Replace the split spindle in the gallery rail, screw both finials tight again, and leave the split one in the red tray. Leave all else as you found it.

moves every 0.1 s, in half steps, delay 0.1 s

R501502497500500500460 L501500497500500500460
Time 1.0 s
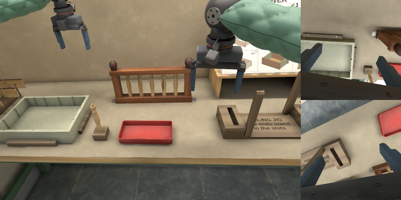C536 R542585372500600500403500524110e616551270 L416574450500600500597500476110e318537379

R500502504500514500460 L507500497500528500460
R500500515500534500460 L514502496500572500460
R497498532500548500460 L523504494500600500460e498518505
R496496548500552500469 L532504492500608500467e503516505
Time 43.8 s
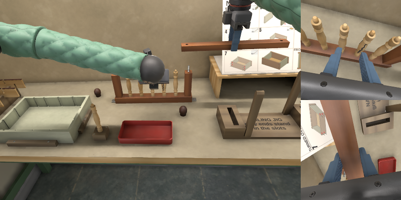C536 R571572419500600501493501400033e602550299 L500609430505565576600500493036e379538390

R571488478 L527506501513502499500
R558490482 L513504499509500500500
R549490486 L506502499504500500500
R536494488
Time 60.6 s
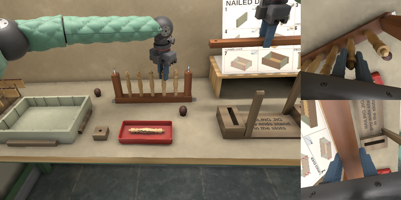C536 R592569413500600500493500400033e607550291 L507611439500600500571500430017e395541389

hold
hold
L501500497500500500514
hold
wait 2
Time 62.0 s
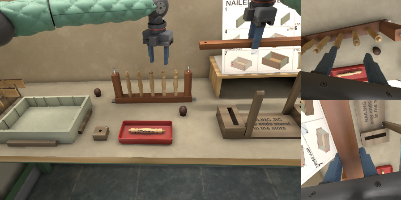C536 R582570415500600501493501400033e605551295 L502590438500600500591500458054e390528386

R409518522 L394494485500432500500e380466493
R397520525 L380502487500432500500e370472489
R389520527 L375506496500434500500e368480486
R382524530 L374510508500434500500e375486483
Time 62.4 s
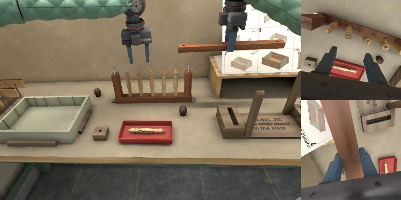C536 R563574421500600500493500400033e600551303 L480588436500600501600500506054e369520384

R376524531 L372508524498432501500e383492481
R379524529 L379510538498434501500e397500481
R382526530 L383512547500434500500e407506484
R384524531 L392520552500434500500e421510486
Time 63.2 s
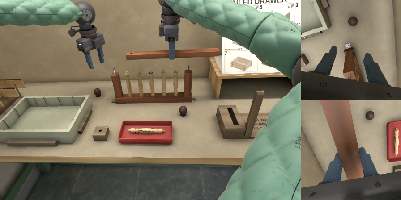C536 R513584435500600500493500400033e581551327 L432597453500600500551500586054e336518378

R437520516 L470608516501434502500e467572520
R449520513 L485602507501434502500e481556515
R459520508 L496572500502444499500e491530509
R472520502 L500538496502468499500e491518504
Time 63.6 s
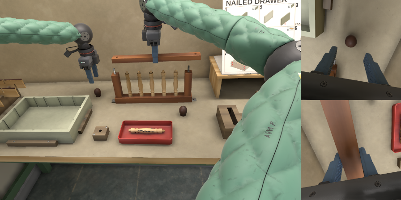C536 R499589439500600500493500400033e573553334 L424618458500600500505500600054e332529382

R484522499 Le487514501
R496524495
R500524496 L505498496
R502518499
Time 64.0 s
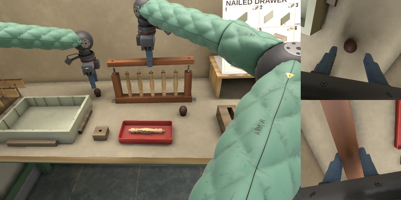C536 R494593440500600501493501400033e571555336 L423623457500600500491500600054e332529382

R500510504
R497506503
R497504499
R500502496
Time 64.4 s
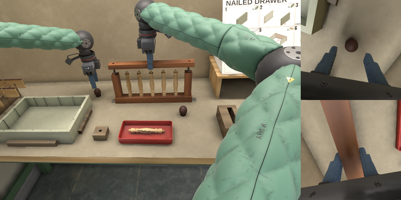C536 R494596440500600501493501400033e570556337 L424623457500600500491500600054e332530382

R504500494
R506498495
hold
R503498497
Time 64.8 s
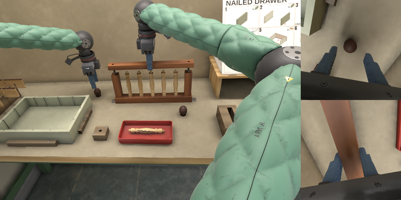C536 R494597440500600500493500400033e571557336 L424624458500600500491500600054e332529382

hold
hold
hold
R500502500
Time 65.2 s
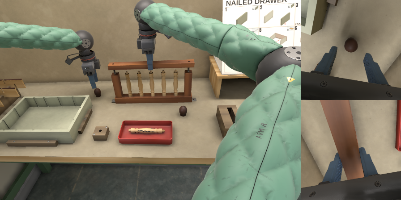C536 R494596440500600501493501400033e571557336 L424623457500600500491500600054e332529382

hold
hold
R501500497
hold
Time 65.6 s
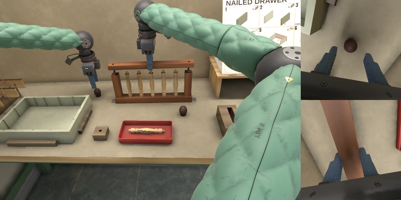C536 R494597440500600500493500400033e571557337 L424623458500600500491500600054e332530382

hold
hold
R504504498
R502508499
R501512497
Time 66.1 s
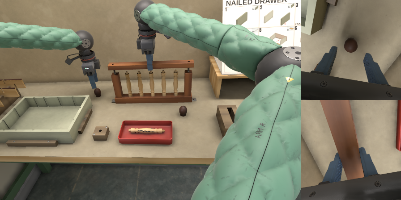C536 R494597440500600501493501400033e571557337 L424623457500600500491500600054e332529382

R501512497e475496518
R501512497
R501510497
R503512497
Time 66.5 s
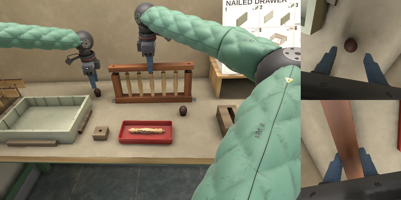C536 R494599440500600501493501400033e571557337 L424623458500600500491500600054e332529382

R504512498
R503512497
R503512497
R503512497
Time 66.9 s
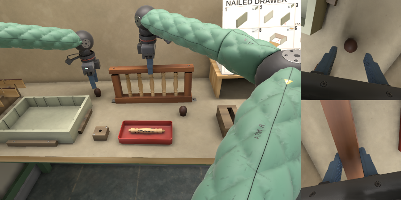C536 R494602440500600501493501400033e571559337 L424623458500600500491500600054e332529382

R501510497
R501508497
hold
hold
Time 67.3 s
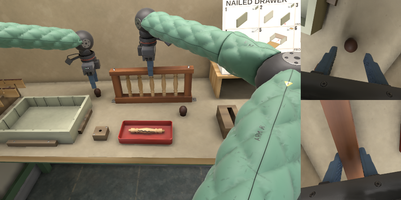C536 R494603440500600501493501400033e571560337 L424623457500600500491500600054e332529382

R501500497
hold
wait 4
R502500499500500500519
hold
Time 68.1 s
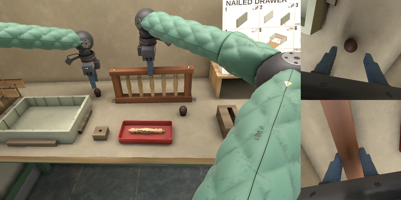C536 R494603440500600500493500400033e571560337 L424623458500600500491500600054e332529382

hold
L501500497
hold
hold
R503486497
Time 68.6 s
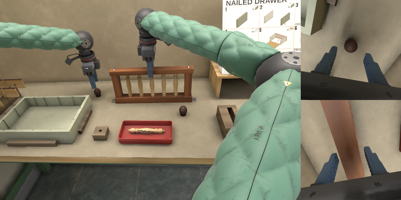C536 R494603440500600500493500400052e571560337 L424623457500600500491500600054e332529382

R503458497
R507444492500496500500
R515454484500490500500
R530472471500484500500
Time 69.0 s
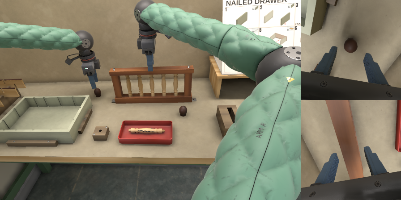C536 R495595439500600500495500400052e571557336 L424623457500600500491500600054e332529382

R549482458500482500500e520490482
R559490446500482500500e531494472
R564496442501482502500e534496469
R565504439498482501500
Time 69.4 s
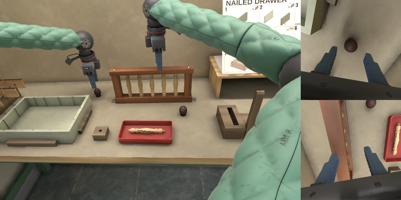C536 R504592431501600501507501400052e579555329 L424623457500600500491500600054e333529382

R565512441498482501500
R559526446500484500500
R555544453500484500500
R547560459498482501500e525520473
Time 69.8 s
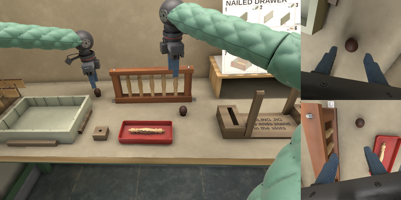C536 R517595418500600501520501402052e591558317 L424623457500600500491500600054e332530382

R538570467498482501500
R528578474500482500500
R518584481500482500500
R512582488500482500500
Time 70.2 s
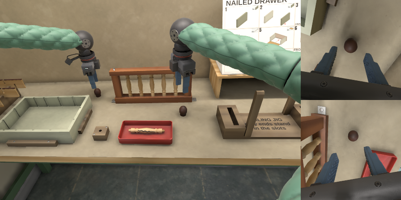C536 R524610412500600500533500405052e598565309 L424623457500600500491500600054e332530382

R507578492500482500500e495526509
R505556496500488500500
R503528497500494500500
hold
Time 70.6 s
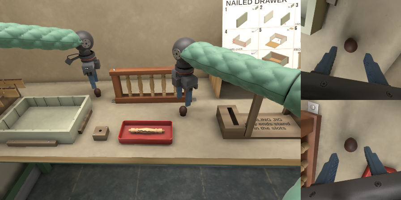C536 R526623411500600500542500409052e600571307 L424623457500600500491500600054e332530382

hold
hold
R502500499
hold
R502500499
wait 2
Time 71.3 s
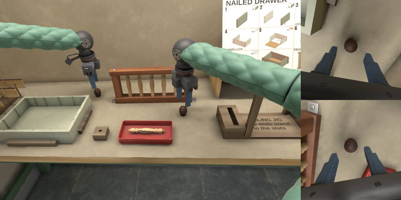C536 R526624411500600500543500410052e600572307 L424623457500600500491500600054e332530382

R503512497 L501510497
R503522497 L501522497
R502530499 L502530499
R502528499 L502528499
R502530499 L502528499
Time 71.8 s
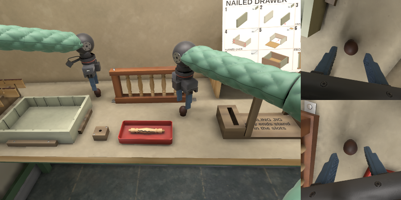C536 R526627411500600500543500410052e600573307 L424627457500600500491500600054e332532383

R501528497 L501528497
R501530497 L501528497e493516503
R501528497 L501528497
R502528499 L504526498
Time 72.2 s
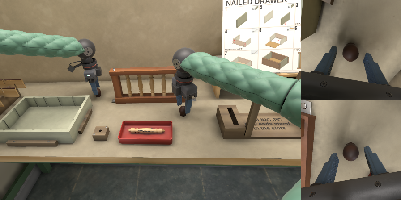C536 R526633411500600500543500410052e600576307 L423633457500600500491500600054e333535384

R502526499 L501526497
R501518497 L501518497
R501510497 L501510497
hold
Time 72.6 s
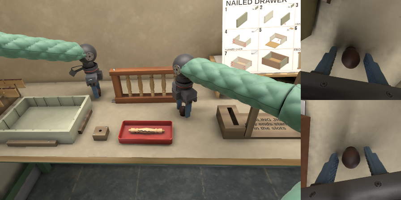C536 R526638411500600500543500410052e600578307 L424638457500600500491500600054e334537385

hold
R501500497500500500468 L502500499500500500466
hold
R502502499
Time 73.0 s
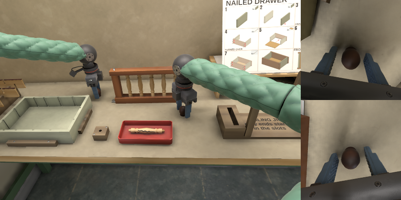C536 R526638411500600500543500410052e600579307 L424638458500600500491500600054e334537385

hold
L501498497
hold
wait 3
R501488497e490484516 L501486497e487508500
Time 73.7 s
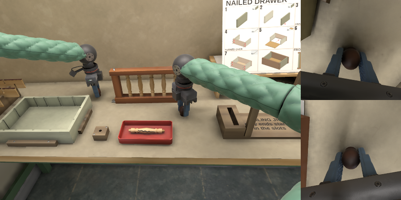C536 R526638411500600500543500410031e600579307 L424638457500600500491500600031e334537385

R501470497502496499500 L501468497e486490493
R502442499502482499500 L503436497
R502424499500466500500 L506410495
R503416503501460502500 L512400492e485464483
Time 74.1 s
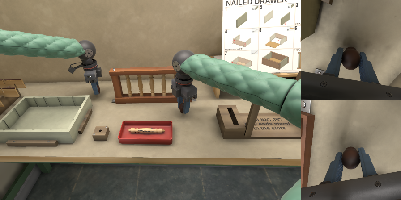C536 R526632412501600500548500412031e600575307 L424632458500600500491500600031e333533384

R505416506500458500500 L519398489e494460483
R506418513500458500500 L529402487e500464485
R507420519500456500500 L538406482e503468488
R510420526500456500500 L548416476e510466489
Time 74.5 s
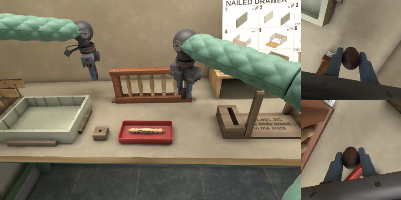C536 R526614413500600500571500430031e599568308 L427610456500600500491500600031e334524380

R513424534500458500500 L555428472
R516430543500458500500 L565442468
R517442552500458500500e456464549 L566456467
R518448558502456499500 L565466468
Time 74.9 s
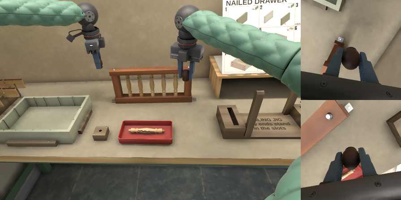C536 R529598420500600500589500455031e595562312 L438595450500600500491500600031e340516379

R520458557502456499500 L555474472
R518474549502458499500 L546482476e513492499
R515482542502458499500 L537490481
R513498527502458499500 L528502485
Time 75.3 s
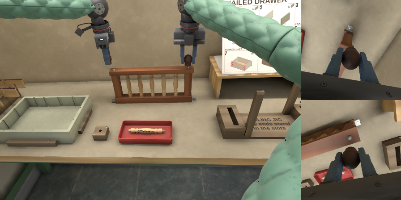C536 R532589433500600500599500486031e589557320 L450589445500600500491500600031e348513379

R508512516500460500500 L519512489
R505522506500474500500 L510522493
R503526501 L503526497
R502520499 L501520497
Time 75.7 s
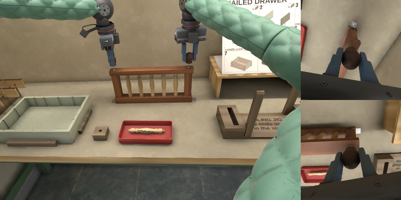C536 R534591437500600500599500512031e586559323 L454591443500600500491500600031e350513379

R502512499 L502510499
R501504497 L501504497
R500504496
L500502496
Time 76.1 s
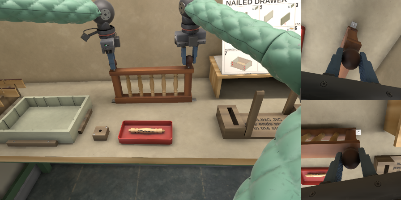C536 R534593437500600500599500513031e587560323 L454594443500600500491500600031e350514380

R502502495
R503502497 L503502497
R504502498e487490510
R504504498 L503504497
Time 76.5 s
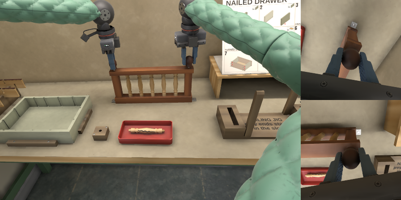C536 R534594437500600500599500513031e587560322 L454594443500600501491500600031e350514380

R502506499 L501506497
hold
hold
hold
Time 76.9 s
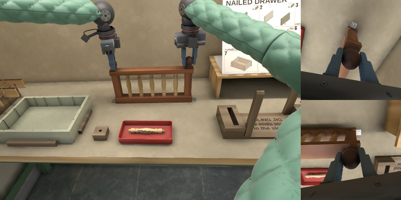C536 R534594437500600500599500513031e587560322 L454595443500600500491500600031e350515380

R503502497500546500500 L501504497500546500500e480518505
R503502497500592500500 L501504497500592500500
R503502497500616500500e486492513 L501504497500616500500e469544514
R501502497500618500500 L501504497500618500500
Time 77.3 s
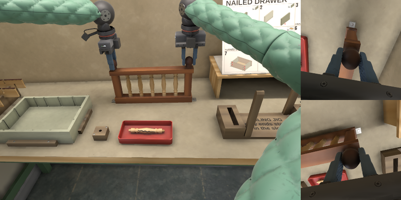C536 R534595437500600500598500482031e587560322 L454595443500600500522500598031e349517381

R503502497500618500500e486490513 L503504497500618500500e471542513
R501502497500616500500 L501504497500616500500
R501502497500616500500e486488513 L503504497500618500500e474538510
R501502497500616500500 L501504497500618500500
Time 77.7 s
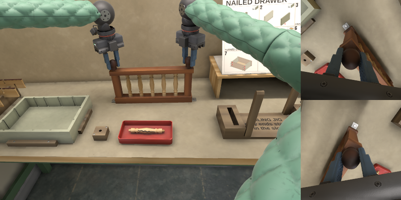C536 R534595437500600500561500420031e587559322 L454595443500600500581500558031e347524384

R501502497501616502500e486488513 L503504497500618500500e476540509
R501502497500614500500 L503504497500616500500e477534506
R501502497500616500500 L503504497500618500500
R502502499501616502500 L501504497500616500500e479534507
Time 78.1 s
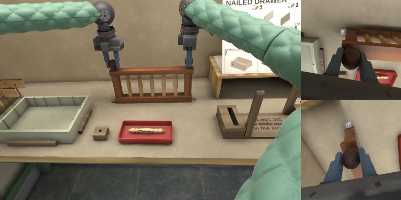C536 R534595437500600500471500404031e587557322 L454595443500600500595500468031e345530386

R502502499500616500500 L501504497500616500500
R502502499500614500500e484486514 L501504497500618500500e478532506
R502502499501614502500 L501504497500618500500
R502502499500616500500e486486513 L501504497500618500500e479530503
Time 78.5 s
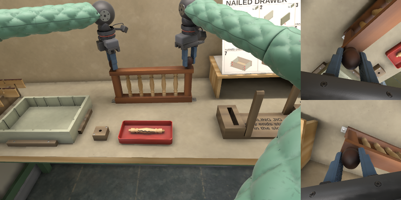C536 R534595437500600500410500457031e587556322 L454595443500600500540500408031e344535387

R502502499500616500500 L503504497500616500500
R502502499503616501500e486488513 L501504497500616500500e479526503
R502502499500616500500 L501504497500618500500
R504502498500616500500e484486514 L501504497500616500500e481526502
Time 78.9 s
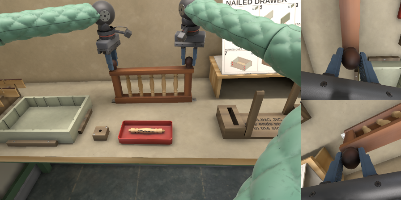C536 R534595437500600500408500538031e587555321 L454595443500600500459500409031e344540388

R502502499503618501500 L501504497500618500500
R504502498502614499500e485486511 L501504497500616500500e481524502
R504502498500616500500 L501504497500618500500
R504502498500608500512e485486511 L501504497500610500512e480522500
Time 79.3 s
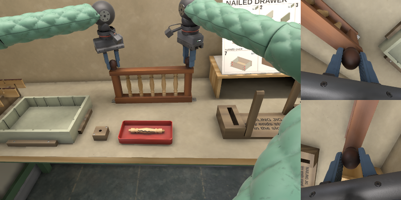C536 R534595437500600500466500594031e586553321 L454595443500600500405500469031e343544389

R504502498502568499500 L501504497500568500500
R504502498502516499500 L501504497500518500500
R504502498500456500500 L501504497500458500500
R501500497500410500500e485502516 L503500497500412500500e485494496
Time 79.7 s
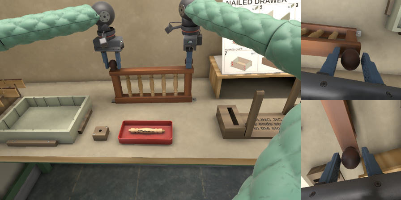C536 R534595437500600500515500599043e587552321 L454596443500600500402500519043e343546390

R500500496500390500500 L503498497500388500500
R500500496500384500500e485502516 L503496497501384502500e486484493
R501502497500386500500 L501500497501386502500
R502502499500384500500e484504518 L501500497500384500500e486486493
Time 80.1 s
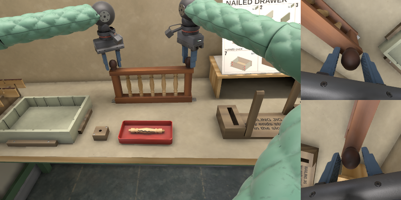C536 R534595437500600500446500584043e587553321 L454595443500600500414500449043e343543389

R502502499500384500500 L501502497500382500500
R502500499500386500500e485502516 L502500499500386500500e485484491
R501502497500384500500 L504500498500384500500
R501500497502384499500e485502516 L501498497500386500500e485482491
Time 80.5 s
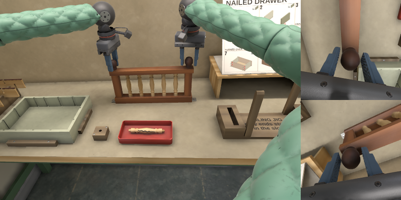C536 R534595437500600500401500516043e587555321 L454596443500600500480500402043e344539388

R501502497502384499500 L501500497500384500500
R503502497500386500500e485500516 L501498497500386500500e485484491
R503502497500384500500 L501500497501386502500
R502500499500386500500 L502500499501386502500e488484492
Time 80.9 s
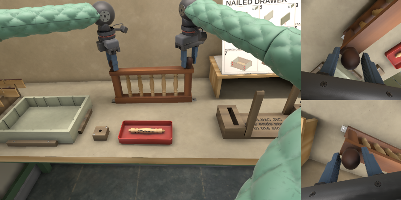C536 R534595437500600500422500437043e587557321 L454595443500600500560500420043e344534387

R501502497499384498500 L502500499500382500500e487482491
R501502497502384499500 L502500499502382499500
R501500497502386499500e487500515 L500502496500386500500e489482490
R504500498500384500500 L503498497500384500500
